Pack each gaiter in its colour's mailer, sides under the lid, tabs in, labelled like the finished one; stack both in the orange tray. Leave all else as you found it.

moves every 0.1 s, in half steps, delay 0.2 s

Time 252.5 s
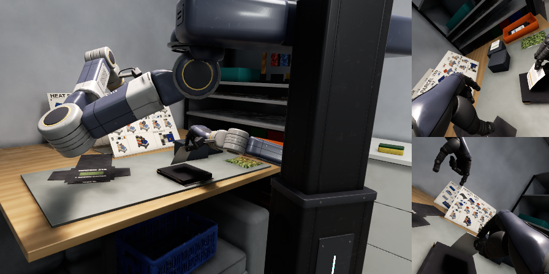C512 R484561498452570553461429559000t515541624i516553625m506545566r490542559l479541553e594572461 L436535496505599516469517406050t515498625i515408626m506456574r490459566l478461559e426531399

R504502499e495478568
Re492472572
Re490466573
Re486462573
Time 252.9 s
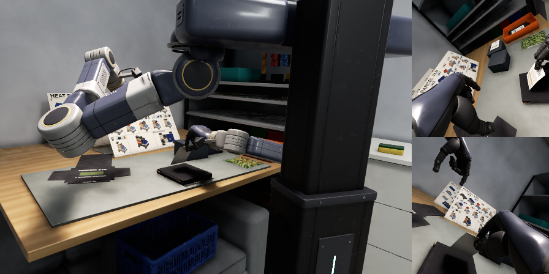C512 R484561498452570553461429558000t515541624i516553625m506545566r490542559l479541553e593567474 L436535497505599516469517406050t515498625i515408626m506456574r490459566l478461559e426531399

R502502498e482460568
Re486472542
hold
hold
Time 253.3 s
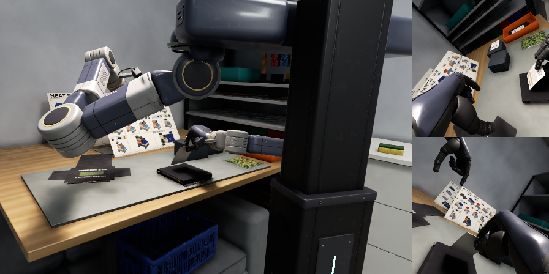C512 R484561499452570553461429558000t515541624i516553625m506545566r490542559l479541553e591560487 L436535497505599516470517406050t515498625i515408626m506456574r490459566l478461559e426531399

R500510500
R498520502500500502500
R498524502
R502522500
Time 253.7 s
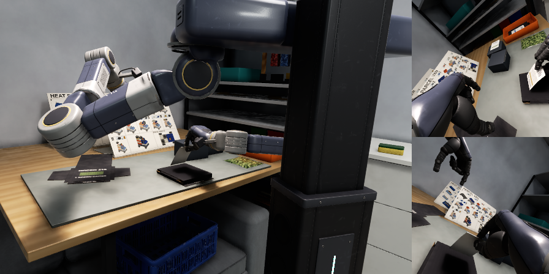C512 R484562499452570553461429559000t515541624i516553625m506545566r490542559l479541553e591560486 L436535496505599516469517406050t515498625i515408626m506456574r490459566l478461559e426531399

R509520493500498500500
R514520486
R515524482502498498500
R514528484502498498500e510500501
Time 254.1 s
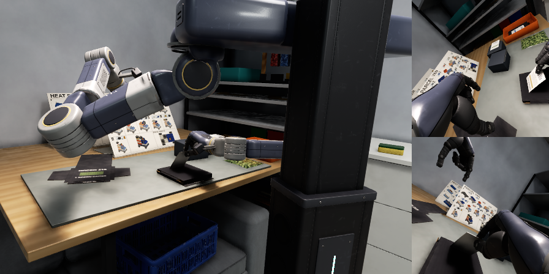C512 R484567498452570553461429558000t515541624i516553625m506545566r490542559l479541553e593561485 L436535497505599516469517406050t515498625i515408626m506456574r490459566l478461559e426531399

R514530486500498498500
R514530490500498498500
R512528489502498498500
R509526491502498498500
